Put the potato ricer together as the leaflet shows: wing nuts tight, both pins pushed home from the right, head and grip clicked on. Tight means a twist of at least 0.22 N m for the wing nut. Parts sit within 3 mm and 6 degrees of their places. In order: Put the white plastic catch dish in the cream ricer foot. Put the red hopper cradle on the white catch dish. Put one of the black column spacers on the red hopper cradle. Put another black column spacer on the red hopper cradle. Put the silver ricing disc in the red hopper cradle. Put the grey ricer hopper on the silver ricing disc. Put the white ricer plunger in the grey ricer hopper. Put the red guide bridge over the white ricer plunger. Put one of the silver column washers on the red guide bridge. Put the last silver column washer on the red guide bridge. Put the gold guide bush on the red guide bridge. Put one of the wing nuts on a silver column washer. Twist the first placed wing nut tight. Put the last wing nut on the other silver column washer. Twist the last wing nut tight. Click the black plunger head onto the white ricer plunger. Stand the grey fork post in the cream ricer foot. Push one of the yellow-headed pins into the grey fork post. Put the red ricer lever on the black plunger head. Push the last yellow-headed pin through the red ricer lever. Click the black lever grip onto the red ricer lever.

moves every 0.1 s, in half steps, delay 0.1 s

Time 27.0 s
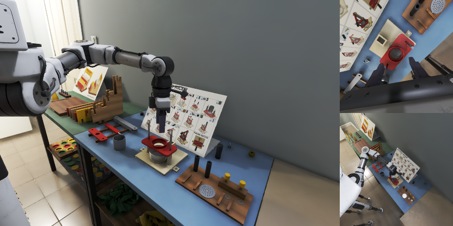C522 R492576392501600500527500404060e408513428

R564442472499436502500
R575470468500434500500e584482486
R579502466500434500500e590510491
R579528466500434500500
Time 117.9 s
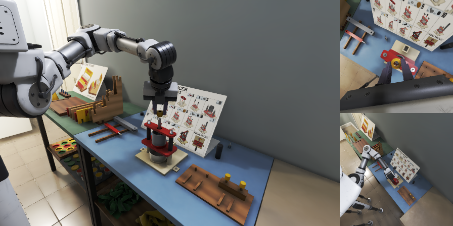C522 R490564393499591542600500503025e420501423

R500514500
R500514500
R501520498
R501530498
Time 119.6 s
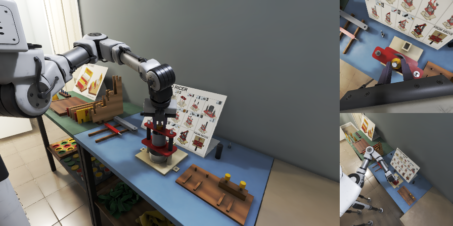C522 R491579393499591542600500503025e423508425

hold
hold
hold
hold
R500486500
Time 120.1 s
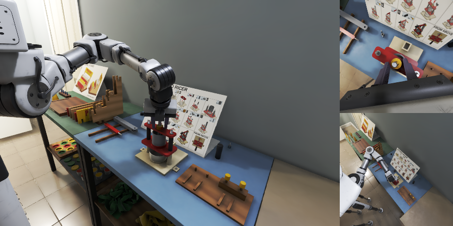C522 R491579393499591542600500503036e423508425

R500470500
R498446499
R496432505497502500492
R487450532490502500500
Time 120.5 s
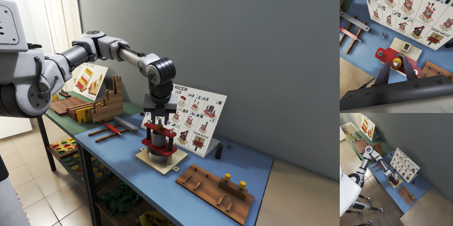C522 R491570393499591542600500503036e421504424

R476484564484504501500e414516510
R470520582480504500500e406536511
R468544585480504500500
R468560583480504500500
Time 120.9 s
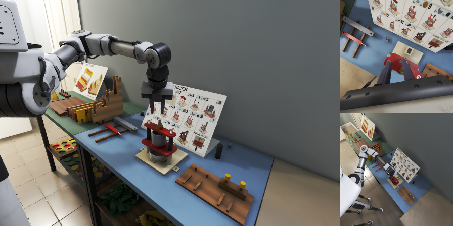C522 R486567404499595532600501500028e407508426

R469568577482504502500
R472574573482504502500
R474578567480504500500e455556497
R477586560481504499500e464554496
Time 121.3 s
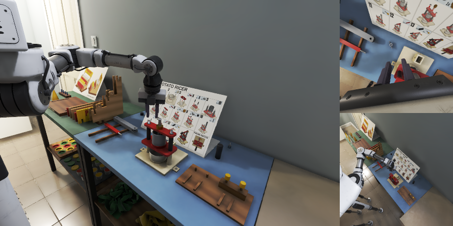C522 R479584422499599517600501497028e389524427

R480590552483504500500e475554497
R485590538486504499500
R491584523487502498500
R495564511490502500500
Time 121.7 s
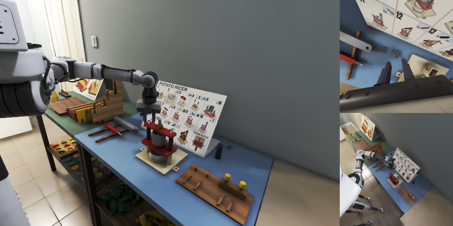C522 R475603432500600504600500494028e385537426

R498542503494502501500
R500520500
hold
hold
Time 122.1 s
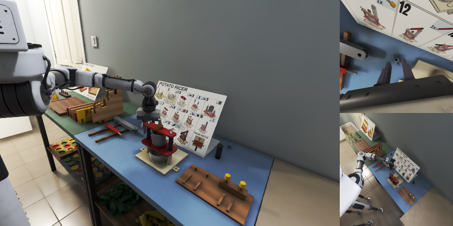C522 R475610433500600500600500493028e385540426

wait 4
R500506500
R500516500
R500526500e504506501
R502532501
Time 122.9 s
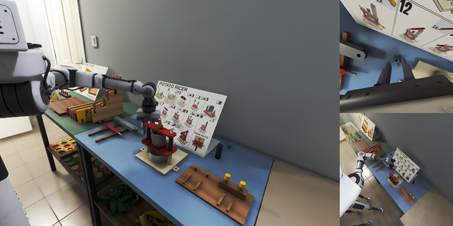C522 R475612433500600500600500493028e386541426

R500528500
R501520498
R500510500
R500504500
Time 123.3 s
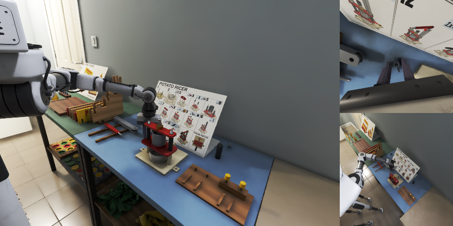C522 R475618433500600500600500493028e386543426

hold
R500500500500500500472
R500500500
hold
hold
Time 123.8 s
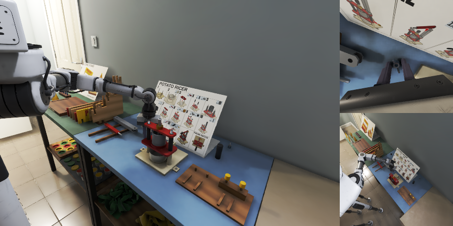C522 R475618433500600500600500493024e386543426

hold
hold
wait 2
R500488500
R500472500
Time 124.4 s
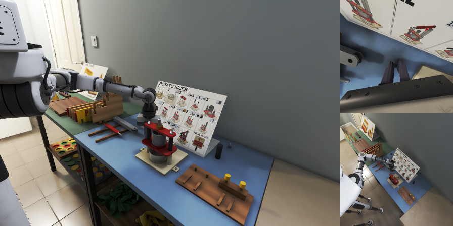C522 R475617433500600500600500493015e386543426

R502446497500504500500
R504424491500506500500e496458502
R511408481500506500500e502448504
R517404470500506500500
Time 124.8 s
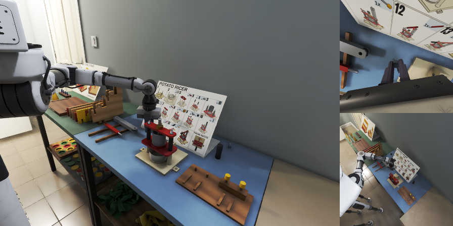C522 R476602431500600501599500490015e386535426

R522406459500508500500
R527410453499508502500e528452505
R531416443497508500500e535456506
R536422437498510499500e541458505
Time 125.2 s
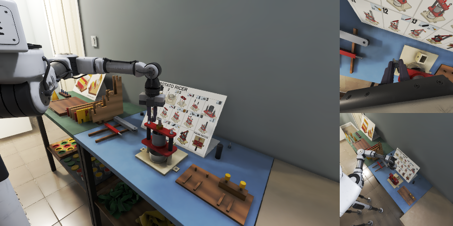C522 R481583421500600500599500484015e391526427

R537430431500510500500e546458504
R541436426500508500500
R545444421500508500500
R547454418500510500500
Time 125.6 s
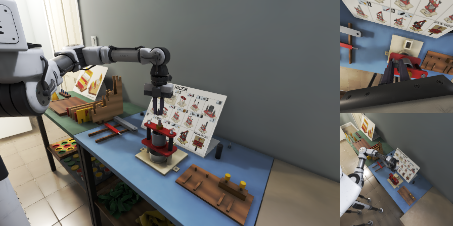C522 R490569405500600500597500478015e403518428

R549468412500510500500
R549486412498508499500e578480495
R542514424498508499500
R532538442498508499500
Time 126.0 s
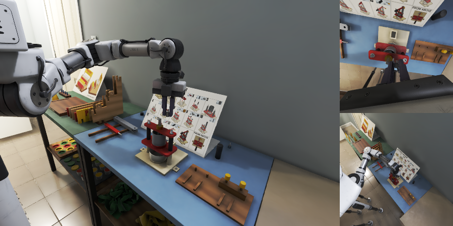C522 R500566388500600500596500471015e419514427

R518542468
R508534489500502500500
R501518498
R500506500
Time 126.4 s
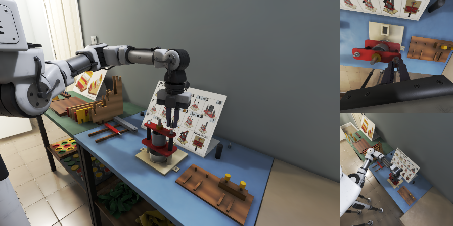C522 R502573383500600500595500469015e424517427

hold
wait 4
R500506500
R500512500
R500514500
